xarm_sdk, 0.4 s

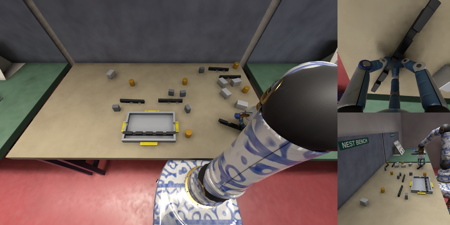R 295 -217 880, -1 0 -100, 90 -43 -1, 8, tips 0 -16 146, 6 9 143, -6 9 143. Base. Head 0 55. Camera 12 151 1416, 57 0 -82, 0 -100 0
arm.set_servo_cartesian([294.9, -217.3, 879.7, -179.4, 0.3, 64.8])
arm.set_gripper_position(50)
arm.move_thumb(0.0, -15.6, 146.3)
arm.move_index(5.8, 8.6, 142.5)
arm.move_middle(-6.3, 8.5, 142.8)
base.move(0.0, 0.0, 0.0)
head.move(0.0, 55.1)

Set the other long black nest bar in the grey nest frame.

arm.set_servo_cartesian([294.9, -215.3, 895.8, -179.4, 0.3, 64.8])
arm.set_gripper_position(0)
arm.move_thumb(0.0, 6.2, 133.5)
arm.move_index(-4.2, -8.6, 132.5)
arm.move_middle(4.7, -8.6, 131.8)
head.move(-0.1, 55.0)
